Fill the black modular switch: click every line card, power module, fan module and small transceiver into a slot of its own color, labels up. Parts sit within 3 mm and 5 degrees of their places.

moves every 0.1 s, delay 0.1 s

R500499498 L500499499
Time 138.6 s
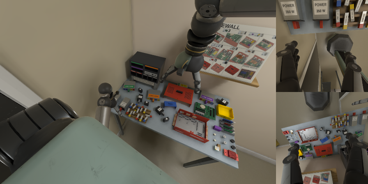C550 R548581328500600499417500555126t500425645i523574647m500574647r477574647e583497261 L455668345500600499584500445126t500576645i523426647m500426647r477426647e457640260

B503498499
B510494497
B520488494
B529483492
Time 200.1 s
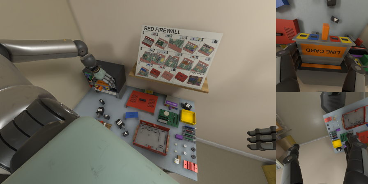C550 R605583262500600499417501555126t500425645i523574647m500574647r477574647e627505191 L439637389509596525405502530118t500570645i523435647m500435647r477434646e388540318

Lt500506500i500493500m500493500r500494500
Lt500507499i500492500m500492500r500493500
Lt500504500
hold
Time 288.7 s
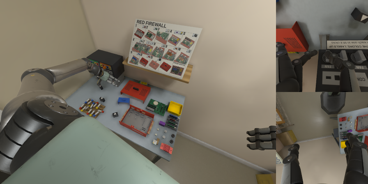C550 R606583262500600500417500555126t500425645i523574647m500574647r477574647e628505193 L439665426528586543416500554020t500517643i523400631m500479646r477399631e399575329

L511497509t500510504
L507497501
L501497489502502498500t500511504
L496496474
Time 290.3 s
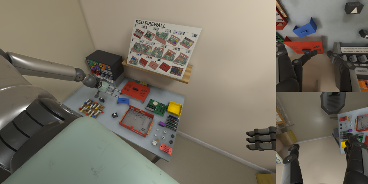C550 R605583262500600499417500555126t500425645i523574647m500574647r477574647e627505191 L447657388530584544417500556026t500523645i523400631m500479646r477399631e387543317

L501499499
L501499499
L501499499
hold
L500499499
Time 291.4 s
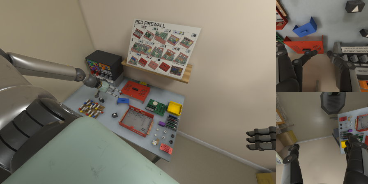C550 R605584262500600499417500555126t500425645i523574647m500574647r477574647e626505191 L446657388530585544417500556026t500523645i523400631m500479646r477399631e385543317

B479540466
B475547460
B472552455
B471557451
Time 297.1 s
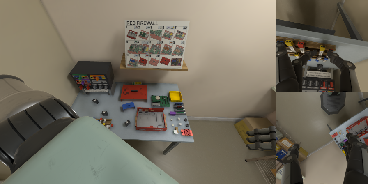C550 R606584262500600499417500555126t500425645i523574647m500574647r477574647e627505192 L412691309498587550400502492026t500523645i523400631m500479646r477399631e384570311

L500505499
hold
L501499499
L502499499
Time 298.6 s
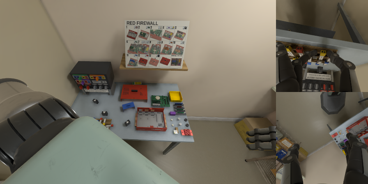C550 R606584262500600499417500555126t500425645i523574647m500574647r477574647e627505192 L412694309498587550400502492025t500523645i523400631m500480646r477399631e384573310

hold
Lt500494500m500505500
L500499499t500494500m500505500
Lt500494500m500505500
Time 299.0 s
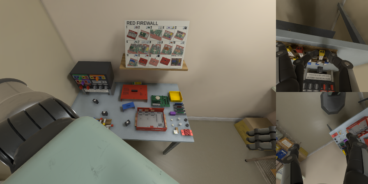C550 R606584262500600499417500555126t500425645i523574647m500574647r477574647e627505192 L412694309498587550400502492014t500516645i523400632m500485647r477400631e384573310

Lt500498499m500503499
Lt500495497i500499499m500509496r500499499
Lt500491495i500502502m500515493r500503502
Lt500490495i500505504m500516493r500506505
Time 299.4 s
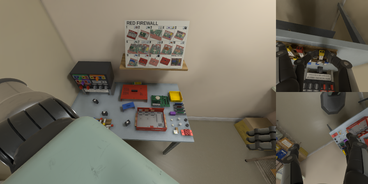C550 R606584262500600499417500555126t500425645i523574647m500574647r477574647e627505192 L412694309498587550400502492011t500515645i523401632m500486646r477400632e384573310

Lt500489496i500506505r500507505
Lt500490496i500506505r500505503
L500493499i500506504m500516493r500504503
L500481500r500506504
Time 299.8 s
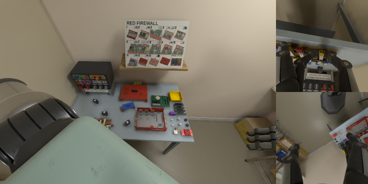C550 R606584262500600499417500555126t500425645i523574647m500574647r477574647e627505192 L412694309498587550400502492010t500514644i523407637m500486646r477409638e384573310

L496472506r500507504
L492469516500501500500r500503502
L487471528i500497498r500502501
L482474538501502500500r500502501
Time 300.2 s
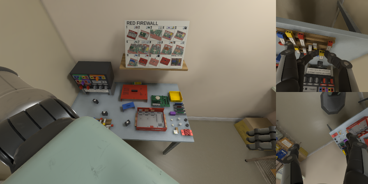C550 R606584262500600499417500555126t500425645i523574647m500574647r477574647e627505192 L410682314498587550400502493010t500514644i523415643m500486646r477414642e383562312

L480477543500502500500r500502501
L479478544500502500500
L479478544500502500500r500502501
L480478542
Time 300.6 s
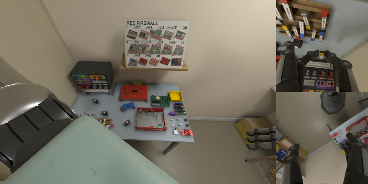C550 R606584262500600499417500555126t500425645i523574647m500574647r477574647e627505192 L400672335500586550400502497010t500514644i523415642m500486646r477416643e386535314

L480477543500502500500e507467495
L480477544500502501500e506473494
L480478544500502501500
L480478543
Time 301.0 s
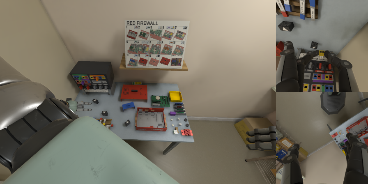C550 R606584262500600499417500555126t500425645i523574647m500574647r477574647e627505192 L392663353501586550400501499010t500514644i523415642m500486646r477418644e389525313

L480477544500502500500
L480478544500502500500
L482480543500502501500
L484481541
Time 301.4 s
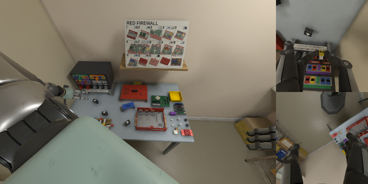C550 R606584262500600499417500555126t500425645i523574647m500574647r477574647e627505191 L383654372502587550400501502010t500514644i523414642m500486646r477418644e391520312

L489486536500501500500
L496493528
L500498518
L501499507
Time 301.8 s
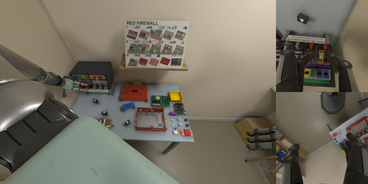C550 R606584262500600499417500555126t500425645i523574647m500574647r477574647e627505191 L380650387503587550400501503010t500514644i523414642m500486646r477418644e391521313

L501499501501500501500
hold
hold
hold
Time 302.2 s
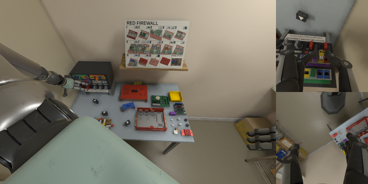C550 R606584262500600499417500555126t500425645i523574647m500574647r477574647e627505191 L380650388502587550400500503010t500514644i523414642m500486646r477418644e391522314

hold
L499499501501500498500
L499500502501501497500
L500501501501501497500
L501501501
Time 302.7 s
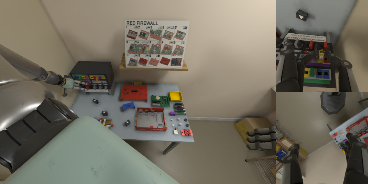C550 R606584262500600499417500555126t500425645i523574647m500574647r477574647e627505191 L379650389504586551400503503010t500514644i523414642m500486646r477418644e390523313

L500500500501500499500
L500499500501500499500
hold
hold
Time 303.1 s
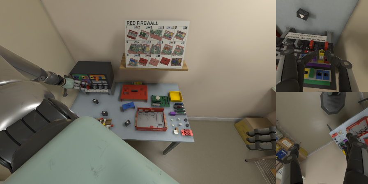C550 R606584262500600499417500555126t500425645i523574647m500574647r477574647e627505191 L380651390506585552400505504010t500514644i523414642m500486646r477418644e390524313

hold
L500499501
L501499503
L501499504
L501498504
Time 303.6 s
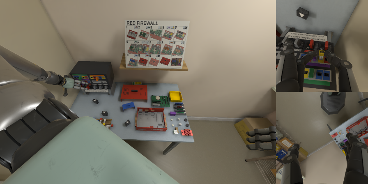C550 R606584262500600499417500555126t500425645i523574647m500574647r477574647e627505191 L380651391506585552400505504010t500514644i523414642m500486646r477418644e390525314

hold
hold
L500499498
hold
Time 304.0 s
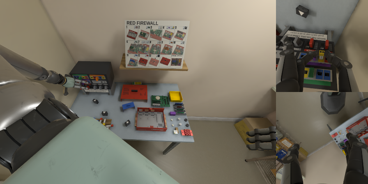C550 R606584262500600499417500555126t500425645i523574647m500574647r477574647e627505191 L380651392506585552400505504010t500514644i523414642m500486646r477418644e390525314

L500499499
L501499501
L501499503
L501499505500500501500
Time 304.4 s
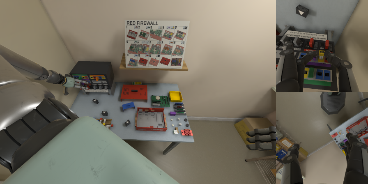C550 R606584262500600499417500555126t500425645i523574647m500574647r477574647e627505191 L380651393506585552400505504010t500514644i523414642m500486646r477418644e390526314

L501498505
hold
hold
hold
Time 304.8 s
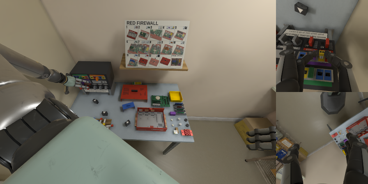C550 R606584262500600499417500555126t500425645i523574647m500574647r477574647e627505191 L380651395506585552400504504010t500514644i523414642m500486646r477418644e390526314

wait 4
Lt500495499i500499499m500509497
Lt500500501i500499500m500501500
Lt500501500m500499500
Li500499499
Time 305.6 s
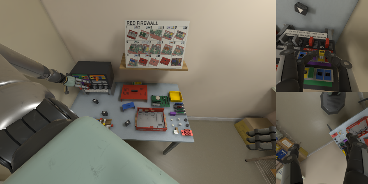C550 R606584262500600499417500555126t500425645i523574647m500574647r477574647e627505191 L380651395506585552400504504013t500515645i523414642m500485647r477418644e390526314

Lt500501499m500499499
Lt500502499r500499499
Lt500506500m500495500r500497499
Li500491494r500489493
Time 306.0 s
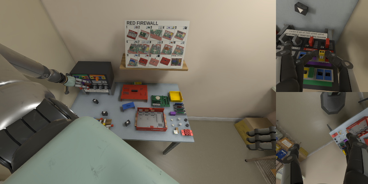C550 R606584262500600499417500555126t500425645i523574647m500574647r477574647e627505191 L380651395506585552400504504015t500517645i523414642m500484646r477418643e390526314

Li500487491r500488492
Lr500489491
L500498495501502500500i500492493r500489491
L500499490502506501500i500495495r500491493
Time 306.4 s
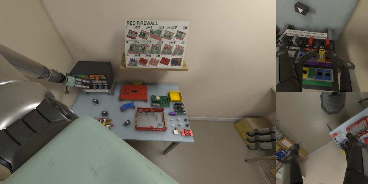C550 R606584262500600499417500555126t500425645i523574647m500574647r477574647e627505191 L380651394506585552400504505024t500522645i523402633m500480647r477407637e390526314

L501499486503509501500
L505498485503511501500i500497498
L509498487504512501500i500498498
L512499491504510502500i500496496r500496497
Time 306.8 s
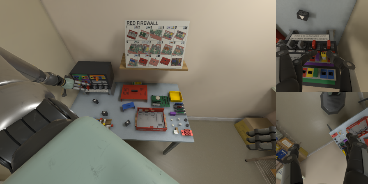C550 R606583262500600499417500555126t500425645i523574647m500574647r477574647e627505191 L382651389513583554402502520025t500522645i523401633m500480647r477403634e390525314

L511500496502507501500i500496496
L507499503501504500500r500496496
L503499510r500496497
L502499515
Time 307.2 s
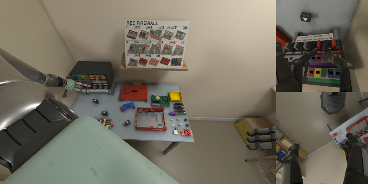C550 R606584262500600499417500555126t500425645i523574647m500574647r477574647e627505191 L385651390516582555404500527025t500522645i523398629m500480647r477400631e389525314

L501499517
L502498518t500503501
L502499516
L501499513
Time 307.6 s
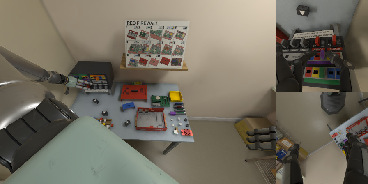C550 R606583262500600499417500555126t500425645i523574647m500574647r477574647e627505192 L386651397516582555404500527024t500521645i523397629m500480647r477398629e389528315

L501498513
L502498516
L503497517502501500500t500506502
L504497516t500508503
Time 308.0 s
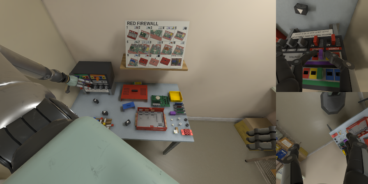C549 R606583262500600500417500555126t500425645i523574647m500574647r477574647e627505193 L385651400515583554403500526020t500517643i523397629m500480647r477398629e389531318

Lt500509504
Lt500511504
Lt500512505
L505497510t500513505
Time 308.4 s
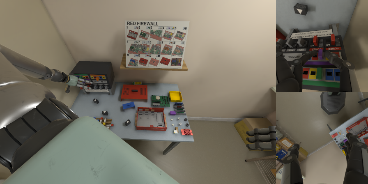C549 R606583262500600500417500555126t500425645i523574647m500574647r477574647e627505193 L385651400514583554403500526020t500517642i523397629m500480647r477398629e389531318

L504497499t500514505
L504499485t500513504
L503501468t500511503
L507504454500501500500t500501500e504485497
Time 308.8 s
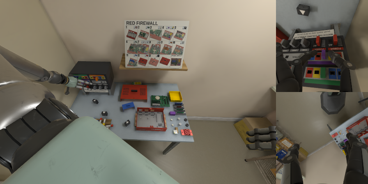C550 R606584262500600499417500555126t500425645i523574647m500574647r477574647e627505191 L386651394515582555404500527031t500528647i523397629m500480647r477398629e389528314

L513506450499500500500t500494498
L519509451
L522512453499500500500t500494498
L522513456499500500500
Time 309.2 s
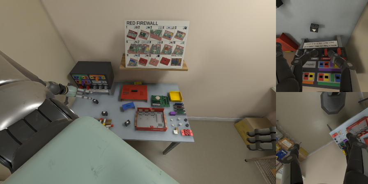C550 R606583262500600499417500555126t500425645i523574647m500574647r477574647e627505191 L392655374515583554404500527028t500525646i523397629m500480647r477398629e390523314

L523514456498500500500
L522513457
L522513455499500500500
L521512455499499501500
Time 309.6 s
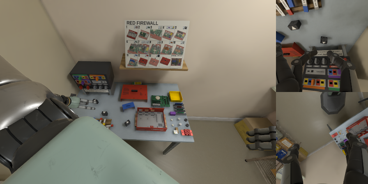C550 R606584262500600499417500555126t500425645i523574647m500574647r477574647e627505191 L402661355515584552404500527026t500523645i523397629m500480647r477398629e389524313

L522512453
L522512455499500500500
L522513456498500500500
L522514456
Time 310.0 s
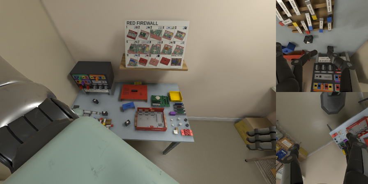C550 R605583262500600499417500555126t500425645i523574647m500574647r477574647e627505192 L411667336514585551403500526026t500523645i523397629m500480647r477398629e387531314

L522514455499500500500
L521513456499499500500
L520513457
L517517465499500501500
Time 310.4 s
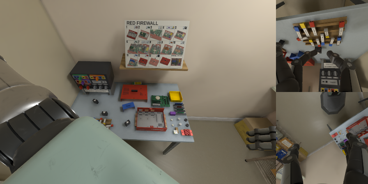C550 R606584262500600499417500555126t500425645i523574647m500574647r477574647e627505192 L421673317513586549403500525026t500523645i523397629m500480647r477398629e384547314

L512524476
L507527487
L502524495
L500516499
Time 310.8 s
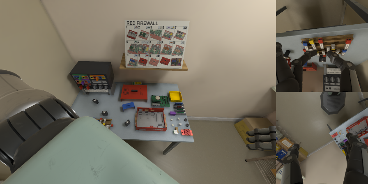C550 R606584262500600499417500555126t500425645i523574647m500574647r477574647e627505192 L425683309512587549403500525026t500523645i523397629m500480647r477398629e383565312

L500508499
L500502499
hold
hold
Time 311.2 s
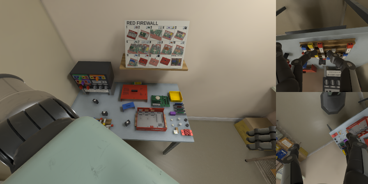C550 R606584262500600499417500555126t500425645i523574647m500574647r477574647e627505192 L425686309512587549403500525026t500523645i523397629m500480647r477398629e384569311

hold
hold
L500500499
hold
L499500499
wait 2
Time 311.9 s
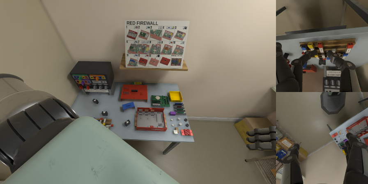C550 R606584262500600499417500555126t500425645i523574647m500574647r477574647e627505192 L425687309512587549403500525026t500523645i523397629m500480647r477398629e384569311

hold
L503506502
L504511504500500499500
L503512503
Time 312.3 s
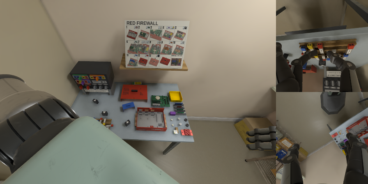C550 R606584262500600499417500555126t500425645i523574647m500574647r477574647e627505192 L426688310512586549403500525026t500523645i523397629m500480647r477398629e384569311

L501509500
L501505499
hold
L497499499
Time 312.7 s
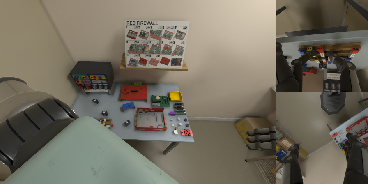C550 R606584262500600499417500555126t500425645i523574647m500574647r477574647e627505192 L427692310513586549403501525026t500523645i523397629m500480647r477398629e384572311

L495499499
hold
hold
L500500497
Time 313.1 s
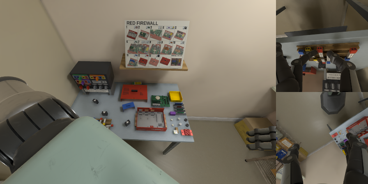C550 R606584262500600499417500555126t500425645i523574647m500574647r477574647e627505192 L425692310513586549403501525026t500523645i523397629m500480647r477398629e384572311

L500500496
L500502496
L500503497
L500502499
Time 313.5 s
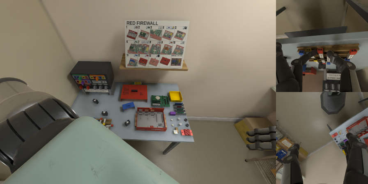C550 R606584262500600499417500555126t500425645i523574647m500574647r477574647e627505192 L425693309513586549403501525026t500523645i523397629m500480647r477398629e384573310

hold
L500500499
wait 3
Lt500497500m500503500
Lt500495500m500505500
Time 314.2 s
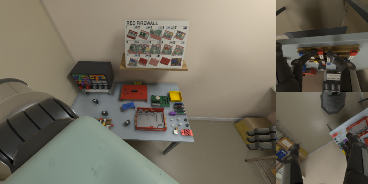C550 R606584262500600499417500555126t500425645i523574647m500574647r477574647e627505192 L425693309513586549403500525025t500523645i523397629m500480647r477398629e384574310

hold
Lt500495500m500505500
Lt500495500m500505500
Lt500495500m500505500
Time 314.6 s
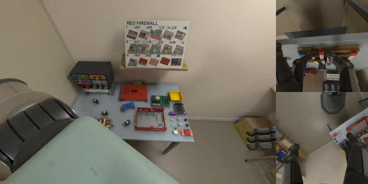C550 R606584262500600499417500555126t500425645i523574647m500574647r477574647e627505192 L425693309513586549403501525016t500518645i523397629m500484647r477398629e384574310

Lt500498500m500502500
Lt500497499i500501501m500505498r500501501
Lt500495497i500504504m500510495r500506505
Lt500494497i500506505m500511495
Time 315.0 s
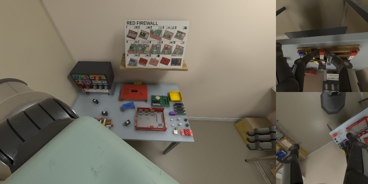C550 R606584262500600499417500555126t500425645i523574647m500574647r477574647e627505192 L425693309513586549403501525012t500516645i523398629m500486647r477398629e384574310

Lt500492497i500506505m500511496r500506505
Li500506505r500506505
L500493499i500506505r500506505
L500482500t500493498i500507505r500507505
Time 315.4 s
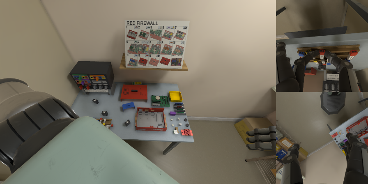C550 R606584262500600499417500555126t500425645i523574647m500574647r477574647e627505192 L425693309513586549403501525011t500515645i523404634m500487646r477404635e384574310

L497473505500499500500
L494468514500498500500i500505503
L491468524500498500500i500506503r500503502
L488470533500497500500i500506504r500504502
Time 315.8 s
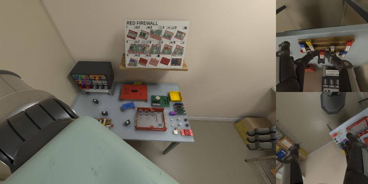C550 R606584262500600499417500555126t500425645i523574647m500574647r477574647e627505192 L424681314512587548403500523011t500515645i523411640m500487647r477411640e384557314

L485473538500496500500i500506503
L484473540500496499500i500505503
L485474539500497499500i500502501r500503502
L485474539500497500500i500502501r500504502
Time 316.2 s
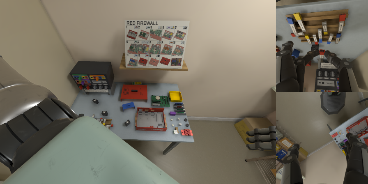C550 R606584262500600499417500555126t500425645i523574647m500574647r477574647e627505192 L418671328510587549402501519011t500515645i523418643m500487647r477415642e385540314

L485474538500497500500
L485474538500496500500
L484473539500496500500
L484473539500497500500i500501500r500502501
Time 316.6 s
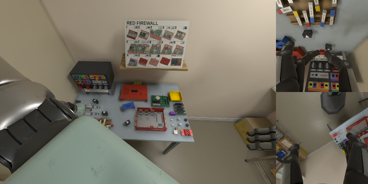C550 R605584262500600499417500555126t500425645i523574647m500574647r477574647e627505192 L411660346508587549401501514011t500515645i523419644m500487647r477419644e390522313

L484473540500497500500
L485474539500496500500
L485474538500496500500i500502501
L484473540500496500500
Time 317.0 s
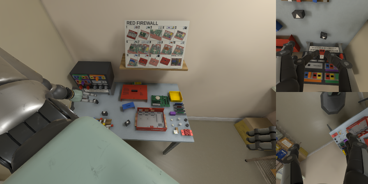C550 R605584262500600499417500555126t500425645i523574647m500574647r477574647e627505191 L403648366505587549400501508011t500515645i523421644m500487647r477421645e395510310

L486476538500497500500
L489480537500498500500
L493486532
L498493525501499500500
